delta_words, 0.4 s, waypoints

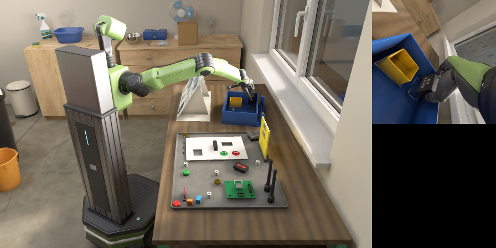R 366 743 1634, 45 89 7, 15 -16 98, 33, tips 15 13 125, 14 77 125, 6 45 62, -10 44 56. Base. Camera 825, -1 49 87, 100 2 0

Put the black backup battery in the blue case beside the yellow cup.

R left 2 down 17 away 2 tipnear 2 cw 1 tipright 1 close 15t502537490i505465489m500500500r500499500 B500500500
